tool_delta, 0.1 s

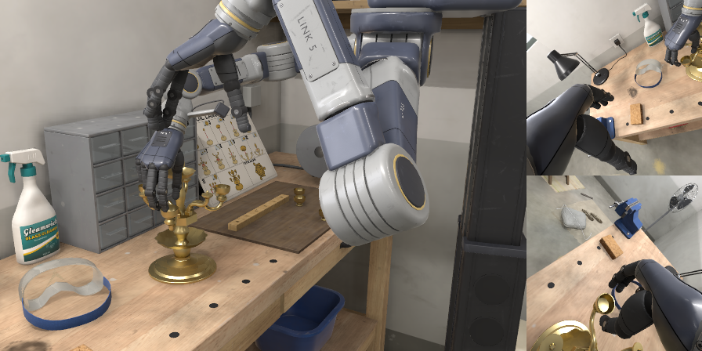R -189 330 977, 1 100 5, -30 5 -95, 46, tips 15 16 124, 24 77 125, 6 77 125, -10 41 64, -22 39 58. L -82 123 694, 0 100 0, 96 0 -28, 96, tips 15 12 123, 21 -106 124, 4 -106 125, -13 -107 122, -28 -104 102. Base. Camera 536, 0 28 96, 100 0 0

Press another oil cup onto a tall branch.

R500500499500500500501t500499500i500501500m500500500r500500502l500500501 L500500500500500500500 B500500500
